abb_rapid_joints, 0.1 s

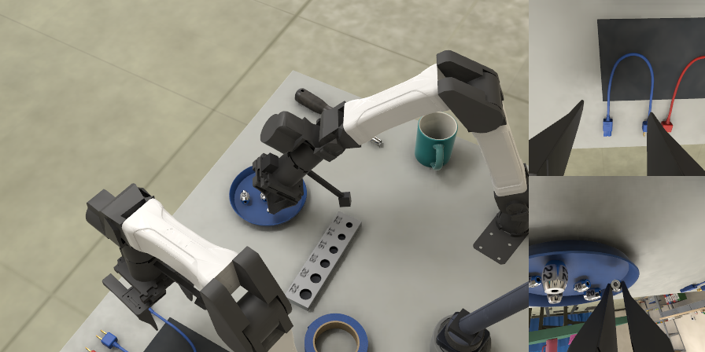R joints 34 22 103 16 82 -3, 438 -17 38, 43 46 -78, -66 75 7, 13. L joints 2 26 73 82 92 -3, 398 298 119, -2 3 -100, 8 100 3, 75. Camera -162 613 1282, 43 -43 -80, -76 -65 -6
T_ROB_R: MoveAbsJ [34.4,22.4,103.1,16.0,82.4,-3.1], vmax, fine, tool0;
T_ROB_R: g_MoveTo 12.8;
T_ROB_L: MoveAbsJ [1.6,26.0,73.2,81.9,91.5,-3.0], vmax, fine, tool0;
T_ROB_L: g_MoveTo 75.0;

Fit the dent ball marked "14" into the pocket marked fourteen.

T_ROB_R: MoveAbsJ [33.3,23.6,96.4,27.2,79.7,3.5], vmax, fine, tool0;
T_ROB_R: g_MoveTo 10.4;
